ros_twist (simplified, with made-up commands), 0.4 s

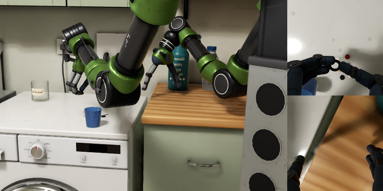R 601 -219 101, 6 -1 -100, -21 -98 0, 126, tips 0 -75 146, 12 74 147, -12 74 147. L 709 91 91, 22 8 -97, 40 -91 2, 10, tips 0 15 129, 12 -8 127, -12 -17 132. Camera -525 749 406, 77 -60 -23, -61 -79 1

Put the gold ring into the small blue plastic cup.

right_twist: {linear: {x: 0.000, y: 0.000, z: 0.000}, angular: {x: 0.00, y: 0.00, z: 0.00}}
right_gripper: {position: 0.126}
right_thumb: {thumb_x: 0.000, thumb_y: 0.000, thumb_z: 0.000}
right_index: {index_x: 0.000, index_y: 0.000, index_z: 0.000}
right_middle: {middle_x: 0.000, middle_y: 0.000, middle_z: 0.000}
left_twist: {linear: {x: -0.187, y: 0.031, z: 0.012}, angular: {x: 0.17, y: -0.42, z: -0.15}}
left_gripper: {position: 0.000}
left_thumb: {thumb_x: 0.000, thumb_y: 0.005, thumb_z: 0.001}
left_index: {index_x: 0.000, index_y: 0.000, index_z: 0.003}
left_middle: {middle_x: 0.000, middle_y: 0.000, middle_z: 0.000}
